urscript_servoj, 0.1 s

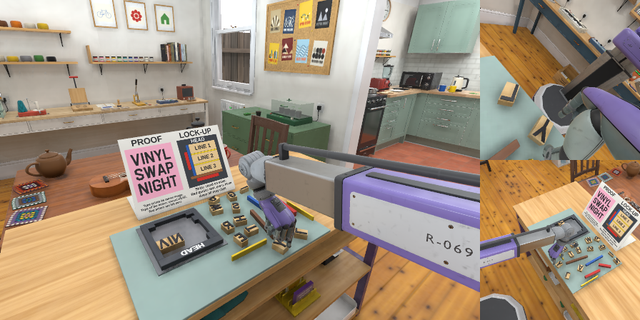R joints -7 80 184 -9 -111 163, 620 25 63, 8 3 -100, -92 -38 -8, 29, tips 15 14 122, 15 81 123, 6 36 87, -8 31 78, -18 32 70. Torso joints 708. Base. Camera 144 388 550, 83 -40 -38, -43 -90 1
servoj([-0.1141, 1.3968, 0.184, -0.1581, -1.9344, 2.8500])
rq_move(175)
set_thumb([0.015, 0.014, 0.122])
set_index([0.015, 0.081, 0.123])
set_middle([0.006, 0.036, 0.087])
set_ring([-0.008, 0.031, 0.078])
set_little([-0.018, 0.032, 0.070])
set_torso([0.708])
set_base([0.000, 0.000, 0.0000])

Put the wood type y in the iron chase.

servoj([-0.1056, 1.3872, 0.188, -0.1627, -1.9241, 2.8414])
rq_move(174)
set_middle([0.006, 0.036, 0.086])
set_ring([-0.009, 0.031, 0.078])
